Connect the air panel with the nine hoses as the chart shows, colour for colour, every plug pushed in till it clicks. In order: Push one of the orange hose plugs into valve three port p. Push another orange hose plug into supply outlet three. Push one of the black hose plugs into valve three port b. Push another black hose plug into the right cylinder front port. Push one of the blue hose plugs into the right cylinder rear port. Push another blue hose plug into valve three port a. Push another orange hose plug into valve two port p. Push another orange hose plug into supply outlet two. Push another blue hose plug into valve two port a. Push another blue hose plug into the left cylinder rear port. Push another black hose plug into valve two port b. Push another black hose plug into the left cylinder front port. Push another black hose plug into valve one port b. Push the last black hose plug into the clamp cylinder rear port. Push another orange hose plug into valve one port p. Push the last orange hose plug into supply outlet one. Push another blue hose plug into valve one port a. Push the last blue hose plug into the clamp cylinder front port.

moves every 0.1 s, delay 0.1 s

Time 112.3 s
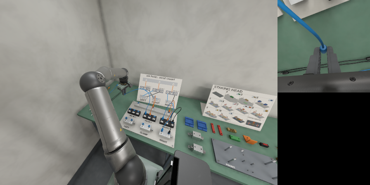C539 R463642416499600502445501416011e447554331 E433539

R499495451489483480500
R501499450490484479500
R503504450491484479500
R505509451492484479500e469502464
R507516452494485479500
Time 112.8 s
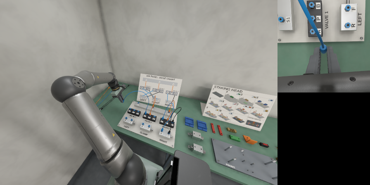C539 R464643389538592491474501403011e432551312 E433539

R508522455495486480500
R510527464497488483500
R511530475498490487500
R510526486499494492500
R507519494500497496500
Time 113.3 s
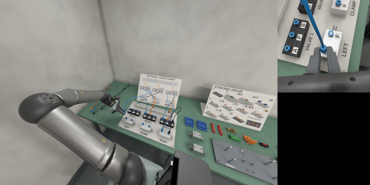C539 R470657372564577497494500400011e418560301 E433539

R503510498
hold
hold
hold
hold
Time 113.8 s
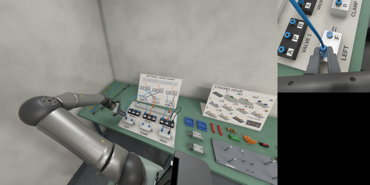C539 R471660371564576497495501400011e417561301 E433539

R500503501
R499507500
R499508500
R500507500
R500508500
R500509500
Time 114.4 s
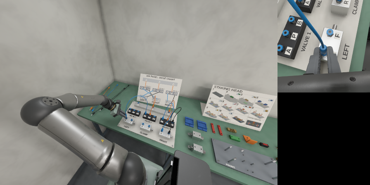C539 R471663371564576498496501400011e416564303 E433539

R500510500
R500513500
R500513500
R501515500
hold
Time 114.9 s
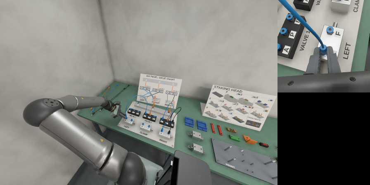C539 R470666372566575498495501400011e414567304 E433539

hold
hold
hold
R501506499
R501502499
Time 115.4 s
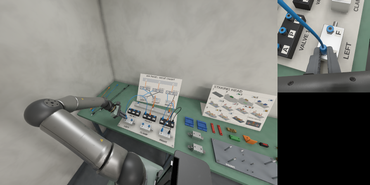C539 R470667372566575497495501400011e414567304 E433539

R501500499
R501499499
R501498499
hold
hold
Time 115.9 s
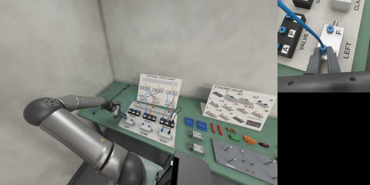C539 R471667371564577498496501400011e415565304 E433539

R500499500499500499513
R500500500
hold
R500501499500500500500
hold
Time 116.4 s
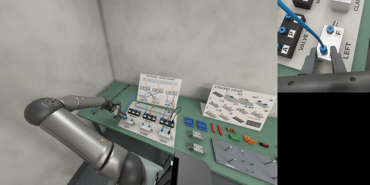C539 R471667371565576497496500400024e415566304 E433539

R500500500
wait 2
R494492501500499501500
R486483504500498503500
R475476510500494510500
R467473517500490517503
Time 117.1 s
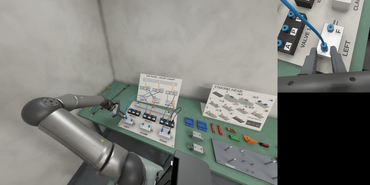C539 R466662373562579499499500400024e419559301 E433539

R463475523498487521500
R462481527497485523500
R463486529496484525500
R465488529494484525503
R466490529492484525500
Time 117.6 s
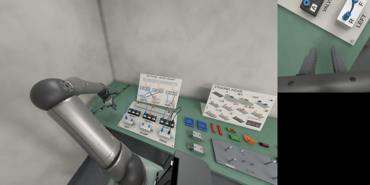C539 R445650387522597506526500403030e440544309 E433539

R466493529491484525500
R467496528489484524500
R467501527487484524504
R467507527486484523500
R467512526485484522500
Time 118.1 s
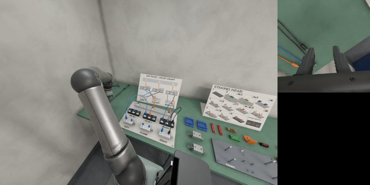C539 R427647402478596485554499416034e451554333 E433539

R467519523484484520500
R468526519483485519500
R473532511484487516500
R479535505486489512500
R486530499491493508500
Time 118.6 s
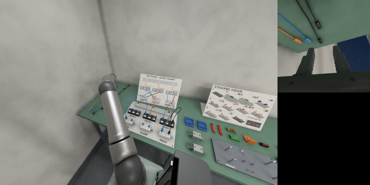C539 R410659412458576450576500435034e456592359 E433539

R493523497495497504500
R497510497498499502500
hold
hold
R499505498500500500495
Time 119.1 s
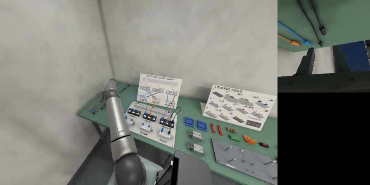C539 R407667412456570443579500439034e456600362 E433539

R497511497500501500491
R495517495
R494520493
R494521492
R495519493
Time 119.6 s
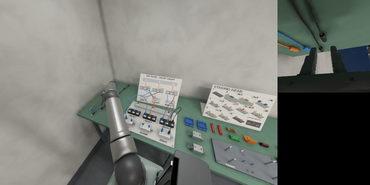C539 R405675409456570443579500438025e454601361 E433539

R496514495
R498510497
R499505498
hold
hold
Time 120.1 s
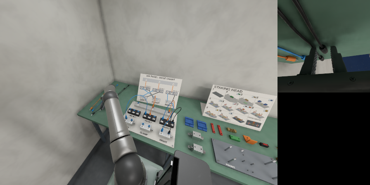C539 R404680407456570444579500438025e453602361 E433539

R500501500500500500475
hold
hold
hold
hold
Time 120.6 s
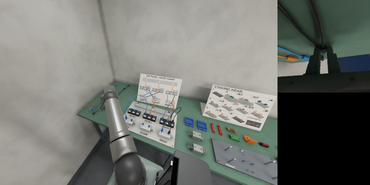C539 R403680407455570444579500438012e453602361 E433539

hold
R503492500
R507482500501499499500
R517471502503492498500
R527465504505484497500
R534465506506479496500
